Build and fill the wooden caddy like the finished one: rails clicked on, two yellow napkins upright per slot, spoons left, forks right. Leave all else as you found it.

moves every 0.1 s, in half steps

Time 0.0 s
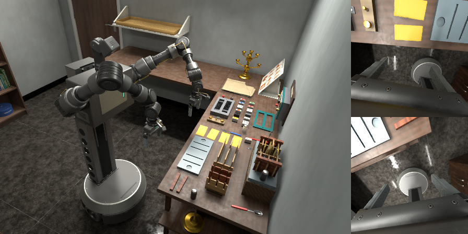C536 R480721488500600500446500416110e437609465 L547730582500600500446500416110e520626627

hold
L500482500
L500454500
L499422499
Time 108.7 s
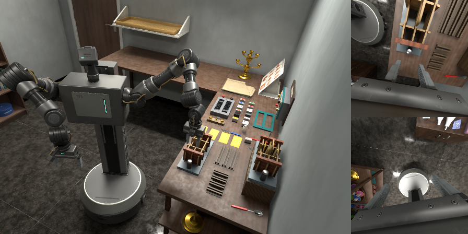C536 R375731444500600500400500504110e333619470 L536716480500600500592500460046e524615535

L500498500
R500490500e500490500 L500490500e500490500
R500474500e500474500 L500474500e500474500
R500456500e499458501 L499456501e499458501
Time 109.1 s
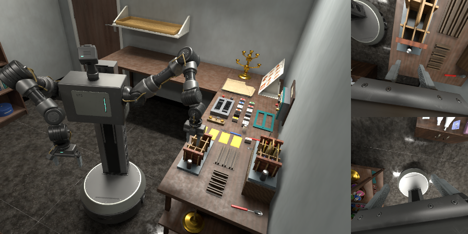C536 R376727444500600500400500504110e333616470 L536712480500600500592500460046e523612535

R499446501e498450504 L499446501e497450503
R499444501e498448504 L499444501e494450503
R500450500e499452501 L500450500e497452503
R500456500e500458500 L500456500e500456500
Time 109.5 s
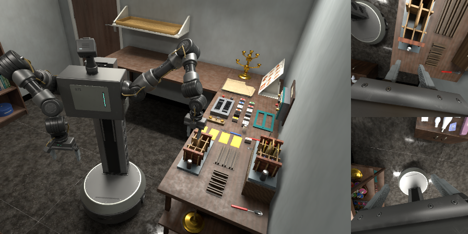C536 R375717444500600500400500504110e333606471 L536702480500600500592500460046e523602536

R500466500e502462496 L500464500e504462499
R500480500e504474493 L500478500e507472496
hold
L500502500
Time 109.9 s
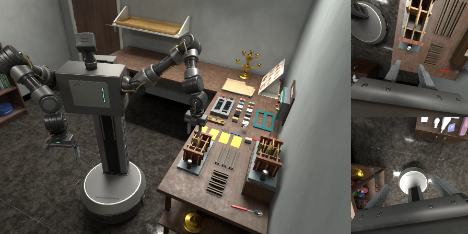C536 R376713444500600500400500504110e333601469 L536698480500600500592500460046e524596535

hold
hold
hold
B500500499
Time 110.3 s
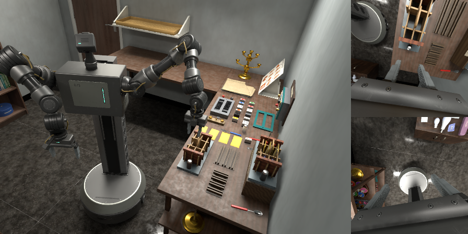C536 R375713444500600500400500504110e333601470 L536698480500600500592500460046e524597535

B500500492
B500500481
L499498499 B500500468
R496500498 B500500457
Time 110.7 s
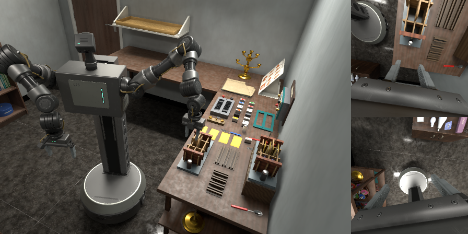C536 R369712445500600500401500510110e329601472 L531698471500600500589500454046e523597529

R494500500 L494498497 B500500447
B500500438
L499500499500502500500 B500500429
B500500424
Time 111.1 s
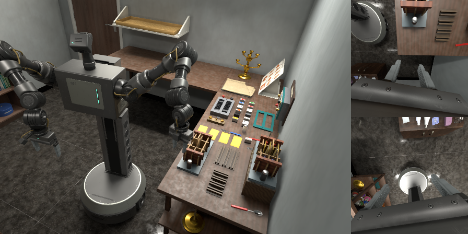C536 R348713451500600500404500528110e315601484 L513698446500600500579500438046e516597507

R499500501 L497498500 B500500419
B500500417
B500500416
B500500417
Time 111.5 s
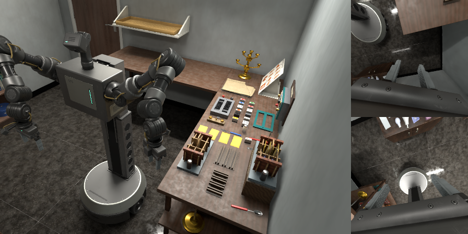C536 R324713463500600500413500550110e300601503 L483697420500600500562500422046e500597478

B500500421
B500500426
B500500432
L501500501 B499500440
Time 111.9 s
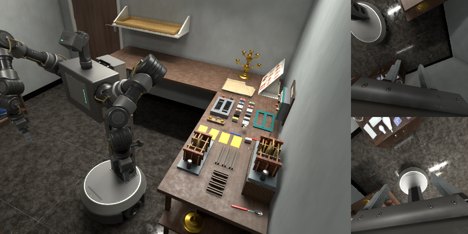C536 R306713479500600500425500566110e290601523 L453697404500600500545500411046e481596457

B499500450
B500500462
R503498500 L504500502 B501500473
B500500484
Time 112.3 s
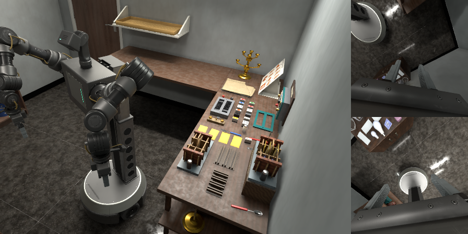C536 R299713488500600500432500574110e287601535 L437697399500600500535500407046e468597446

R502500496 L504500499 B497500497
B490500509
R504498502 B480499520
B469499530
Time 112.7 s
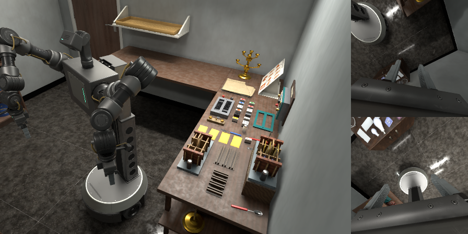C536 R305713487501600500430500571110e290601535 L446698403500600500539500408046e473597451

L508498506499498501500 B459498538
R507496504 B450498545
L506498506 B442497553
B437497557
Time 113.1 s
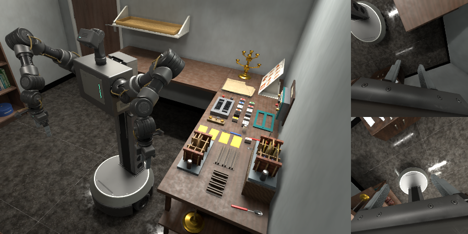C536 R330713492500600500421500561110e308601537 L482698428500600500552500414046e500597476

R501498501 B432496562
B429496565
B428495567
B429495566
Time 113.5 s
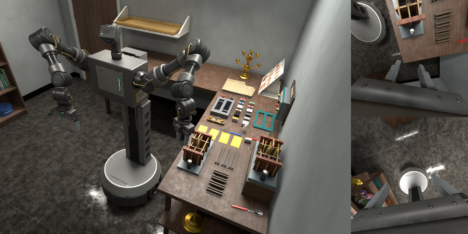C536 R364712504500600500411500545110e332601543 L525698470500600500567500426046e532597520

B432496563
B435496558
B441497554
B448497548
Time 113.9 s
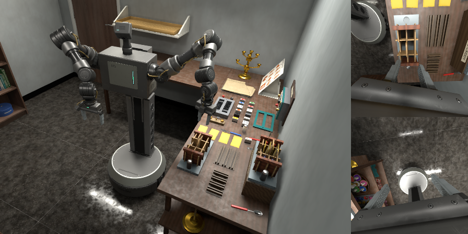C536 R390712520500600500405500530110e354601553 L555697513500600499578500438046e555597565

B457498539
R496502496 L496500496 B466498531
B477499520
R493502496 L494500494 B488499510
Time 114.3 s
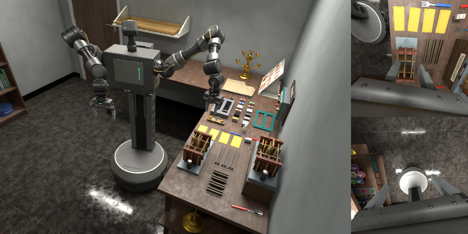C536 R402712529500600500402500522110e365601561 L567697536500600499583500444046e564597591

L495500491
hold
hold
R501500501
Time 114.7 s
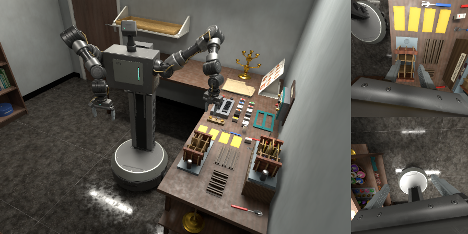C536 R401713528500600500403500522110e365601561 L566698534500600500583500444046e564597591

hold
hold
hold
hold
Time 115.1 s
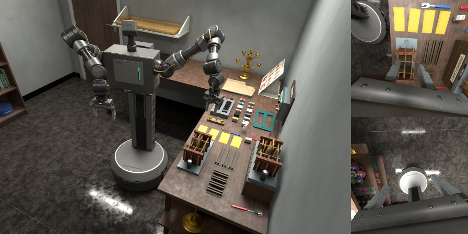C536 R402712529500600500402500522110e365601561 L567697535500600500583500444046e564597592

L521512510500498500510 B500500500
L546528525
L575546541500496500500
L594556552500494500500
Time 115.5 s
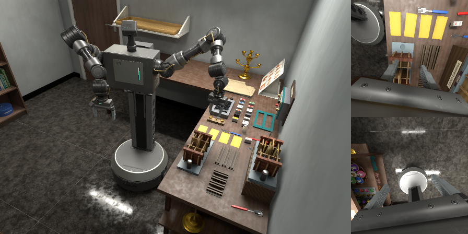C536 R402712529500600500402500522110e365601561 L577704541500600500584500446056e568600595

L602562555500494500500
L602562555500494500500
L603562556501494499500
L603562556500492497500
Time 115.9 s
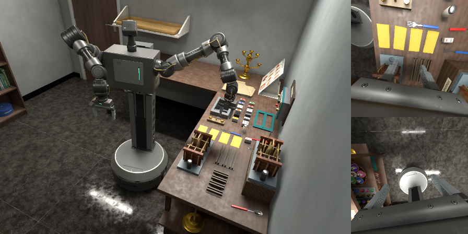C536 R402713529500600500402500522110e365601561 L598717552499600500587501450056e575609599

L603564556500492497500
L603562556501494499500
L605562555500494500500
L605562555499494499500
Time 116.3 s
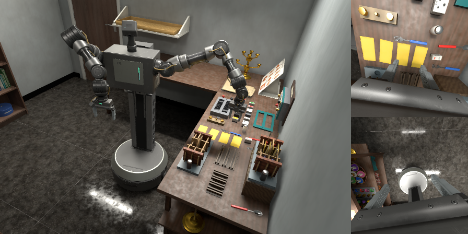C536 R402713529500600500402500522110e365601561 L619730564499600500589501454056e581619600

L603564556500494497500
L602562555501494499500
L598558553501494499500
L589552547499494499500
